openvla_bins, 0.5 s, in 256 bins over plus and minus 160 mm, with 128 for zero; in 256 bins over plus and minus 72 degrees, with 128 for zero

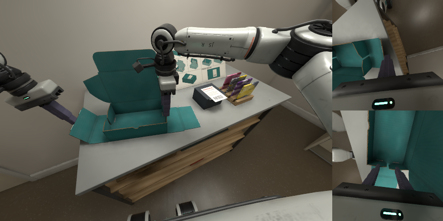R -4 -11 482, 0 69 72, -17 -71 68, 57. L -369 44 446, 26 64 72, -95 30 7, 0. Base. Head -10 46. Camera 421, 0 -70 -72

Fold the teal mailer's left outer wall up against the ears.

128 128 128 128 128 128 115 128 128 128 128 129 128 80 128 128 128 128 128
